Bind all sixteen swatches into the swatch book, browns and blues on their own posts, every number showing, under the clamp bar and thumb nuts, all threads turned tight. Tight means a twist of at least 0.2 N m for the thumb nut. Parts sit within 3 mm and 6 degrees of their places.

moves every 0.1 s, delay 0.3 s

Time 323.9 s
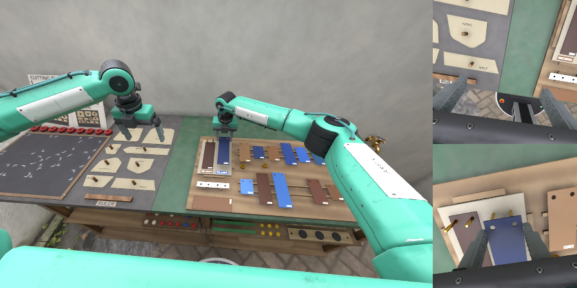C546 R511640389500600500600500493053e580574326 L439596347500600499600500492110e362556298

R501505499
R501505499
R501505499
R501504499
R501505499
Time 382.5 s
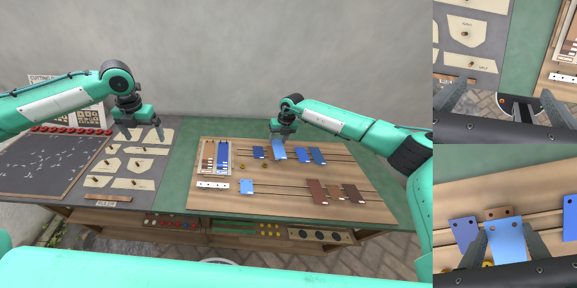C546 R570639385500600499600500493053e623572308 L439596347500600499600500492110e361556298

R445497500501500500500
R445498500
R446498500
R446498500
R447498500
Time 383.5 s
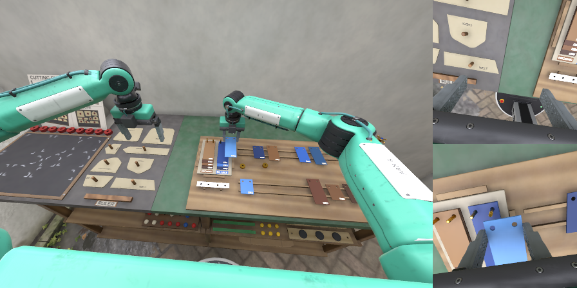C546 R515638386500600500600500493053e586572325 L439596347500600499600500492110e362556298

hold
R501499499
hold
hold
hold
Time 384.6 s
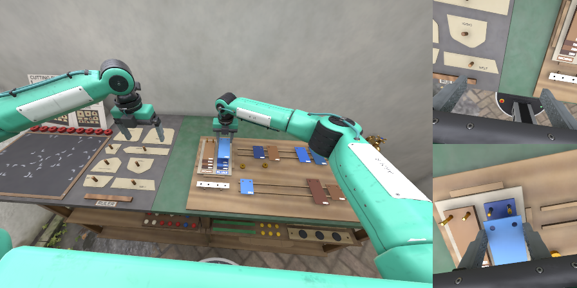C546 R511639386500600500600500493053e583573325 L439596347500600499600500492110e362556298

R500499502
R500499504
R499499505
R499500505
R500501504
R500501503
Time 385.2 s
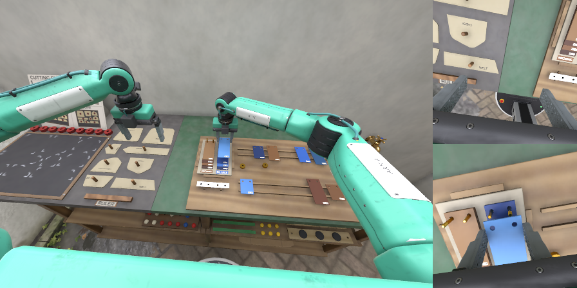C546 R511639387500600500600500493053e581573326 L439596347500600499600500492110e362556298

R500501502
R500502500
R501504499
R501505499
R501505499
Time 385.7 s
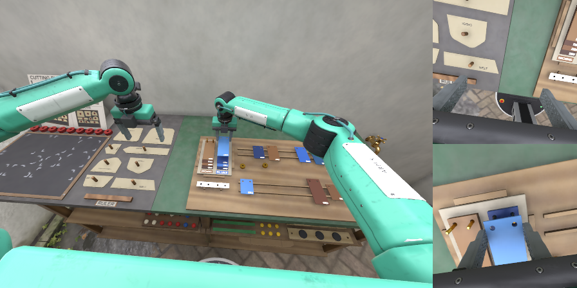C546 R510640389500600500600500493053e579574326 L439596347500600499600500492110e362556298

R501505499
R501505499
R501505498
R501505498
R502505499
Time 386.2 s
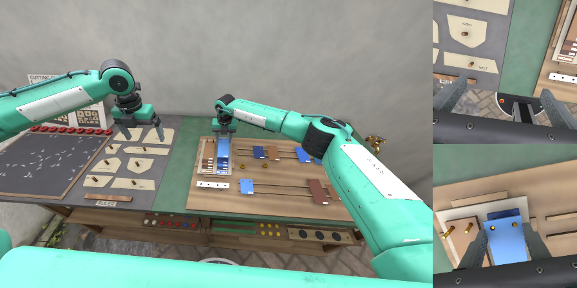C546 R510644390500600500600500493053e579576326 L439596347500600499600500492110e362556298

R501505499
R501505499
R501504499
R501504499
R501503499
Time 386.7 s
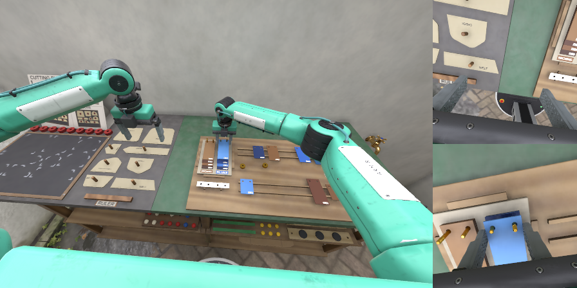C546 R510647389500600500600500493053e578577325 L439596347500600499600500492110e362556298

R501502499500500500510
R501500499500500500507
hold
hold
hold
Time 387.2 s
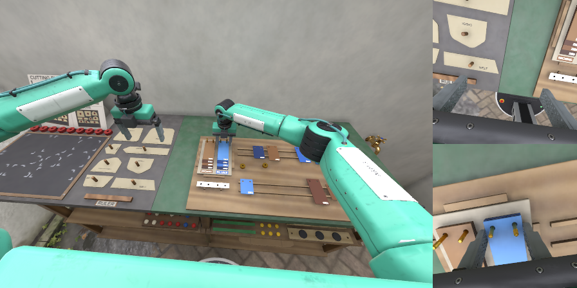C546 R510649390500600500600500493062e578578325 L439596347500600499600500492110e362556298

hold
R501491498
R502482498
R507473496
R514469491
R528477483
R540490477
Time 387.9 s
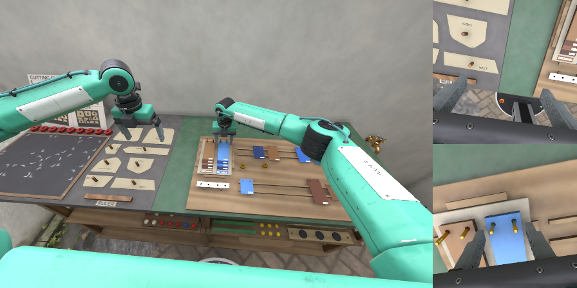C546 R511644389500600500600500493060e580575326 L439596347500600499600500492110e362556298

R547500473
R546502473
R546502472
R546502472499500500504
R546502473
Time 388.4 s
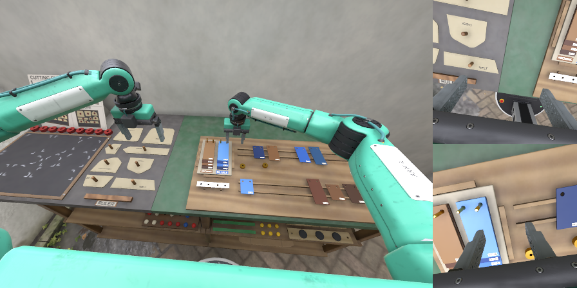C546 R528637380500600501600500493060e604572320 L439596347500600499600500492110e361556298

R546502473
R546502473
R546502473
R546501473e536496468
R546501473e534494467
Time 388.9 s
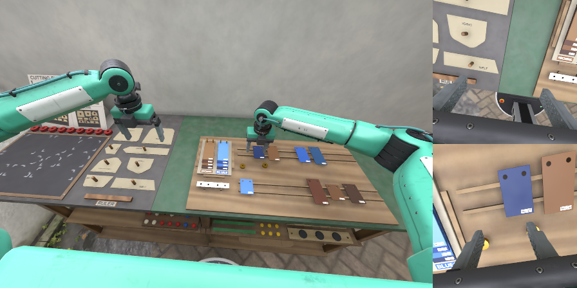C546 R552638366500600500600500493064e627572306 L439596347500600499600500492110e361556298

R545501473e532495465
R545502473e529497464
R545501473e528495462
R545502473
R544502473
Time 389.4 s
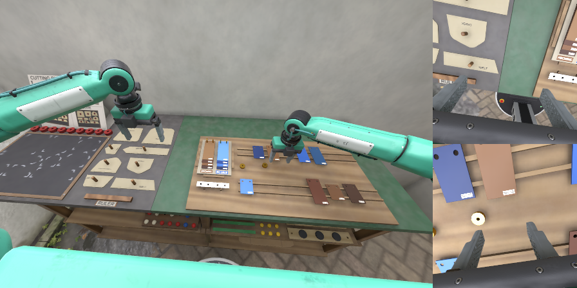C546 R576640353500600500600500493064e645570287 L439596347500600499600500492110e361556299

R544504474
R540508476
R534512480
R521513487
R510512493
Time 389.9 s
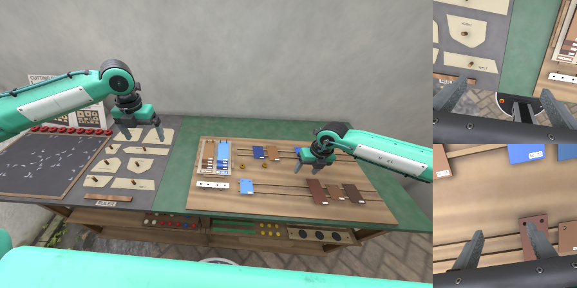C546 R599642339499600500600501493064e657567265 L438596347500600499600500492110e361556299

R503507498
hold
hold
hold
hold
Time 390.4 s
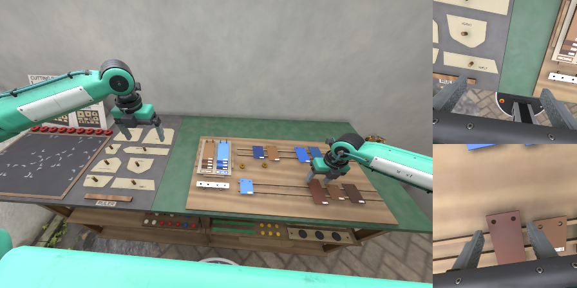C546 R607647335500600500600500493064e659568260 L439596347500600499600500492110e361556299

R499499499
R498499499
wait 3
R500505499
R500510499
R500511499
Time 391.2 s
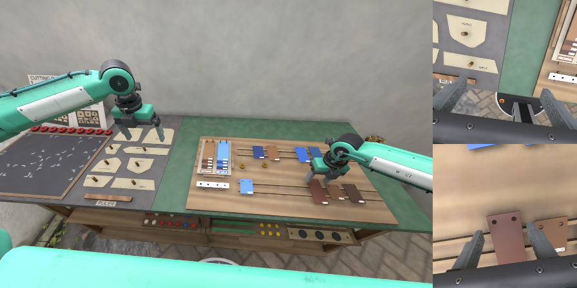C546 R607647335500600500600500493064e659568261 L438596347500600499600500492110e361556299

R500508499
R500505499
R500502499
hold
hold
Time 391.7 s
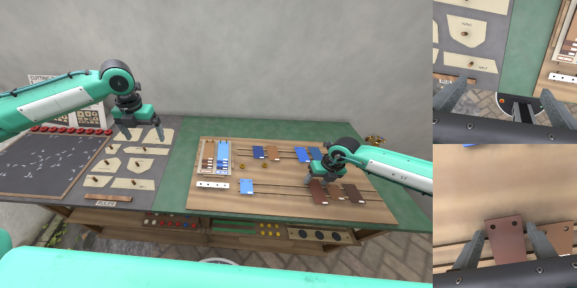C546 R607652335500600500600500493064e659570261 L438596347500600499600500492110e361556299

R499499499500500500478
hold
hold
hold
R500496499
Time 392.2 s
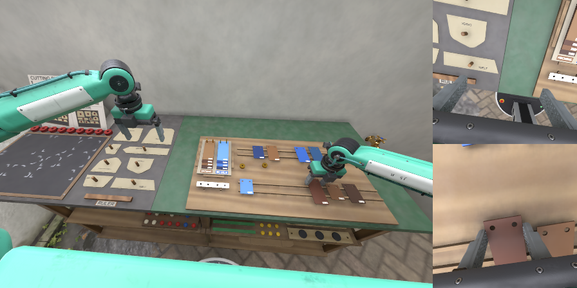C546 R607652335500600500600500493053e659570261 L438596347500600499600500492110e361556299

R500491499
R496483501
R490474504e498492508
R479473509e494493518
R465480515e488500530
R456490520e482505540
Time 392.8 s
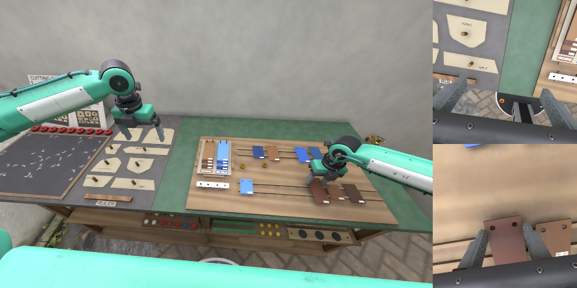C546 R606648335499600500600500493053e659568262 L438596347500600499600500492110e361556299

R452495522e477505545
R452497522
R451497522501500500500
R451497521
R452497521
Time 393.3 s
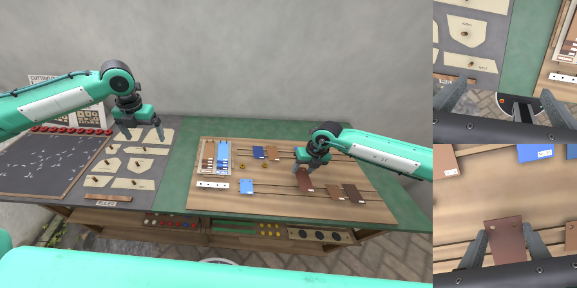C546 R586641344500600499600500493053e649569281 L439596347500600499600500492110e361556299

R452497522
R452498522e463502537
R452498521
R452497521
R452497521
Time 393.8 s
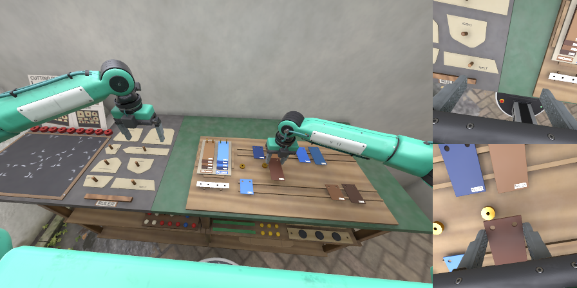C546 R561640356500600500600500493053e632572301 L439596347500600499600500492110e361556299

R452497522
R453497521
R453497521
R452497521
R452497522
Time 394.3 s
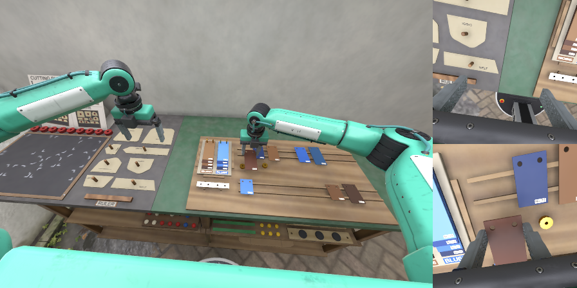C546 R535639368500600500600500493053e610573316 L439596347500600499600500492110e361556298

R453497522
R453497521
R456498520
R461500518
R471502513
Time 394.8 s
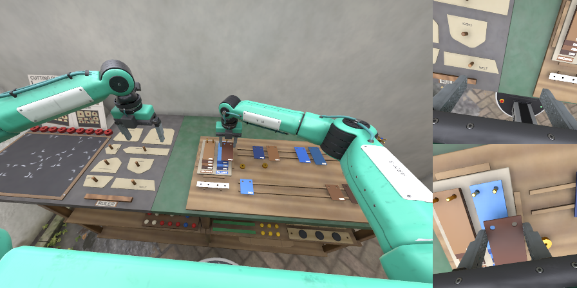C546 R510638379500600499600500493053e583573325 L439597347500600499600500492110e362556298

R483505507
R494505503
R499502501
R501499500
hold
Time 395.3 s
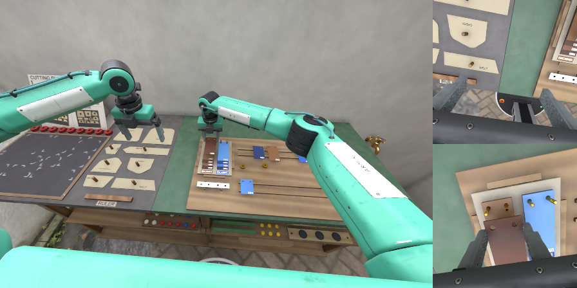C546 R494639387500600500600500493053e566574327 L439597347500600499600500492110e362556298

hold
hold
hold
R503499499
hold
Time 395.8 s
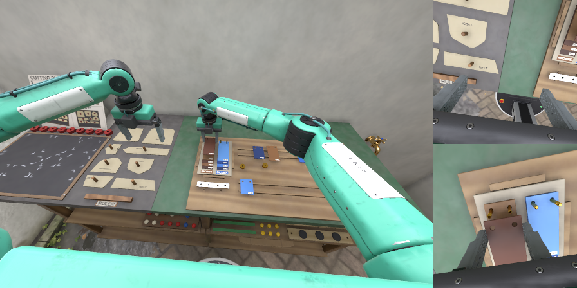C546 R493640387500600500600500493053e565574327 L439596347500600499600500492110e362556298

hold
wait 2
R500499502
R499499504
R499499504500501500500
R499500504
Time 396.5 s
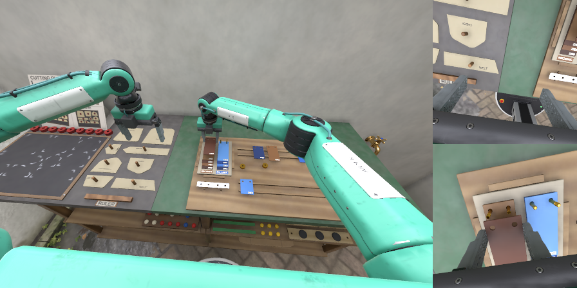C546 R494640387500600500600500493053e565574327 L439596347500600499600500492110e362556298

R500501504
R500501503
R500502501
R501503499
R501504499
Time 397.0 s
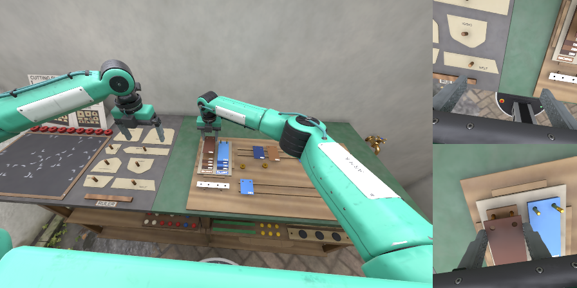C546 R493640390500600500600500492053e561574327 L439596347500600499600500492110e362556298

R501505499
R501505498
R501505498
R501505499
R501505499
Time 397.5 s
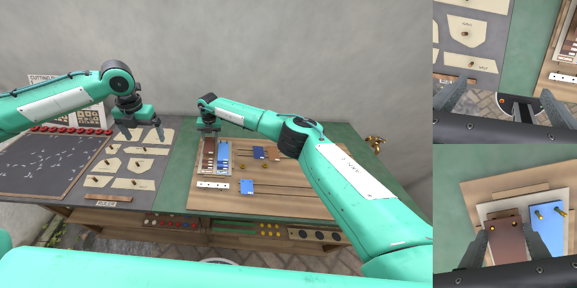C546 R493643391500600500600500492053e561576326 L439596347500600499600500492110e362556298

R501504498
R501504498
R501505499
R501505499
R501503499
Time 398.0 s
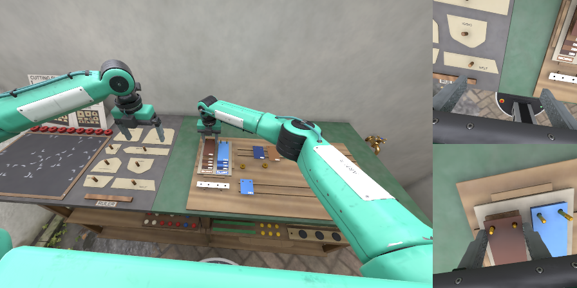C546 R493646390500600500600500492053e560577326 L439596347500600499600500492110e362556298

R501502499500500500510
R501501498500500500507
hold
hold
hold
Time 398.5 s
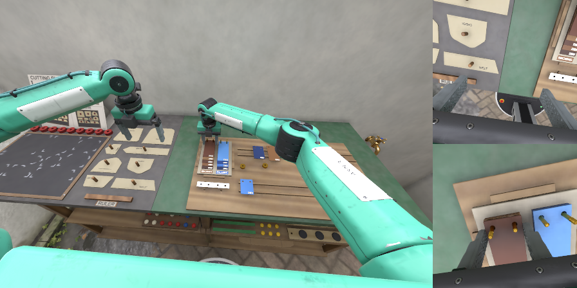C546 R493648391500600500600500492063e559578326 L439596347500600499600500492110e362556298

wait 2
R501491499
R502482499
R509473499
R520471498
R535479496
R548491496
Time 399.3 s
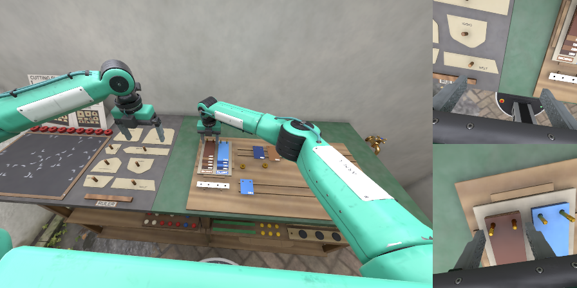C546 R493644390500600500600500492060e562575327 L439597347500600499600500492110e362556298

R554499496
R554501495
R553501495
R554501495
R554501495
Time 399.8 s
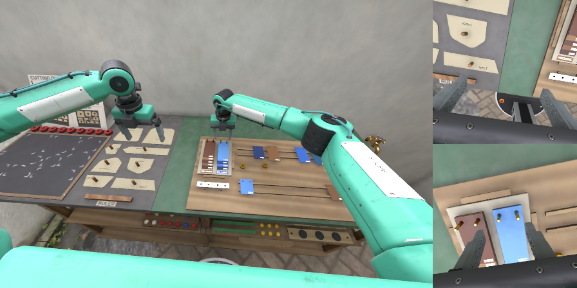C546 R514638390500600500600500492060e585573325 L439596347500600499600500492110e362556298

R554501495500500500504
R554501496
R553500496
R554500496
R553501496
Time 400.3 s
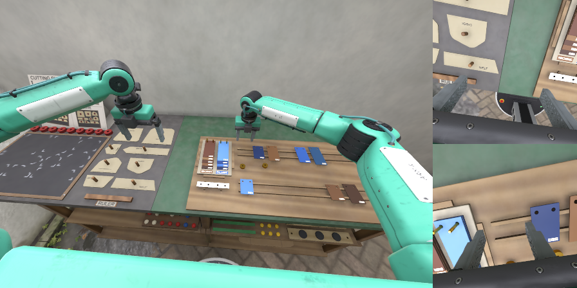C546 R542639388500600501600500492064e607573318 L439596347500600499600500492110e361556298

R553501495
R553500495
R554500496
R553501496
R553501495
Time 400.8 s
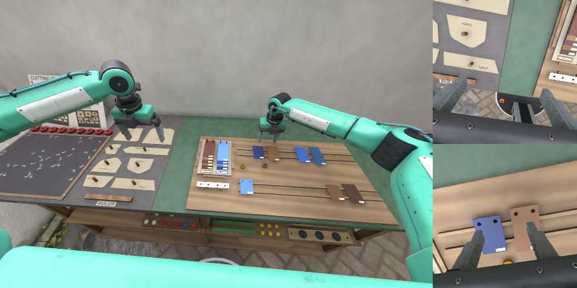C546 R570639386500600500600500492064e624572308 L439596347500600499600500492110e361556298

R553501495500499500500
R553501495
R553501496e514496487
R553501496
R552503496
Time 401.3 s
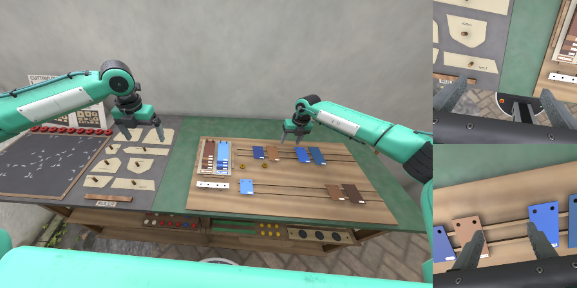C546 R598640385500600500600500493064e636572298 L439596347500600499600500492110e361556298

R547507496
R538511496
R525513497
R512512498
R503507499
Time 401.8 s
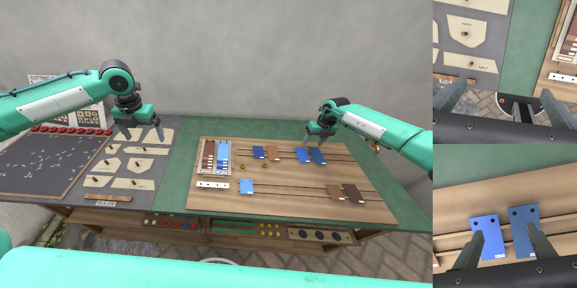C546 R624643384500600500600500493064e641571292 L438596347500600500600500492110e361556299

hold
hold
hold
hold
R499499499499500500500
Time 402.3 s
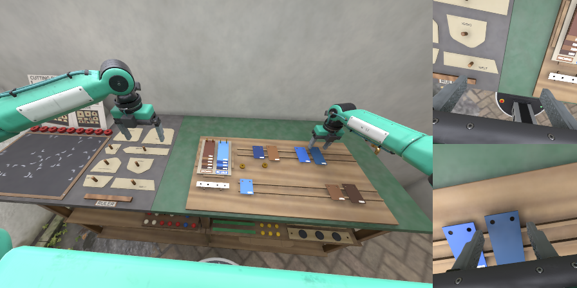C546 R629647383500600501600500493064e641573291 L438596347500600499600500492110e361556299

R498499499
R498499499500500500500
hold
hold
hold
R500504500
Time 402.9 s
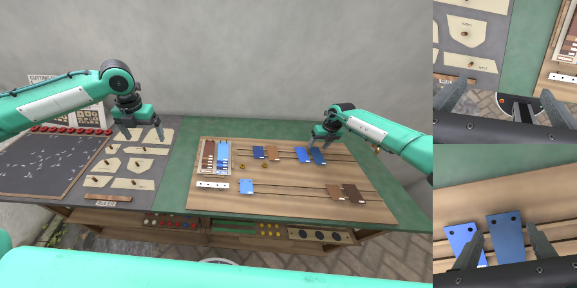C546 R629647383500600500600500493064e641573292 L439596347500600499600500492110e361556298

R499510500
R499511499
R500508499
R500504499
R500502499
hold
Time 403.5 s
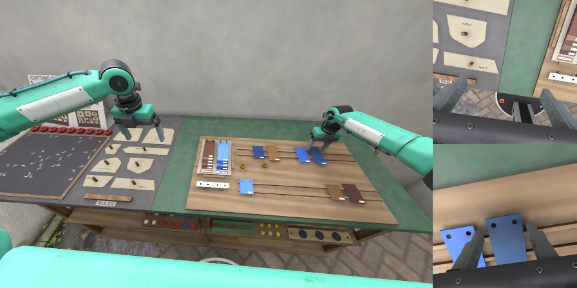C546 R629651383500600500600500493064e640575292 L438596347500600499600500492110e361556298

R500500499500500500478
hold
hold
hold
hold
hold
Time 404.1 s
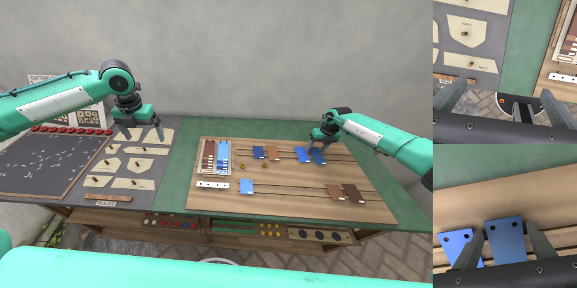C546 R629652384499600500600501493060e640575293 L438596347500600500600500492110e361556299

R500497499
R500492499
R496482499
R490472499
R476471500
R460480500
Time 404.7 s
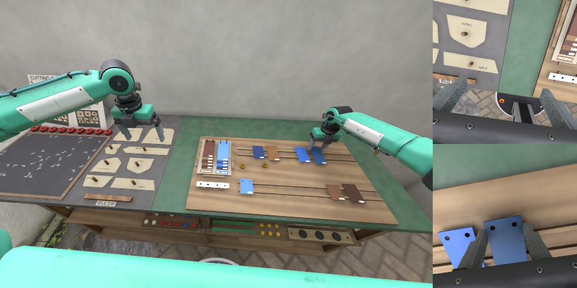C546 R628649383500600500600500493053e640574292 L438596347500600499600500492110e361556298

R449489501
R445494501
R444497501
R445497500e481499520
R445497500
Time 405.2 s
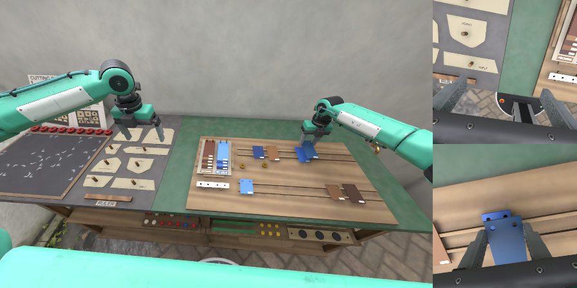C546 R608640384500600500600500493053e638571296 L439596347500600499600500492110e361556299

R444497501
R444498501
R444497501
R445497501
R445497500
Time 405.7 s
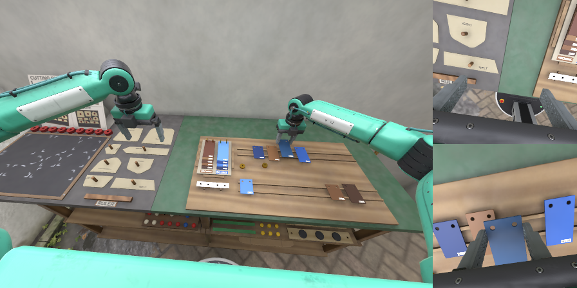C546 R579639385500600500600500493053e628571305 L439596347500600499600500492110e361556298

R445497500
R446497501
R446497501
R446497500
R446497500501500500500
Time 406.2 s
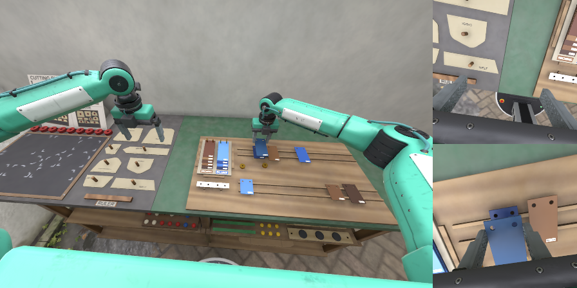C546 R550638385500600500600500493053e612572316 L439596347500600499600500492110e361556298

R445498501
R449499501
R455500500
R468502499
R480504499
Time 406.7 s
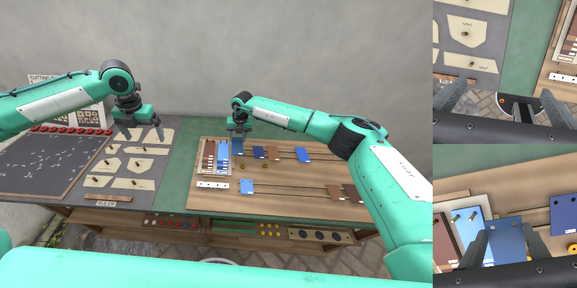C546 R521638386500600500600500493053e591573324 L439596347500600499600500492110e362556298

R492503499
R498501499
hold
hold
R501499499
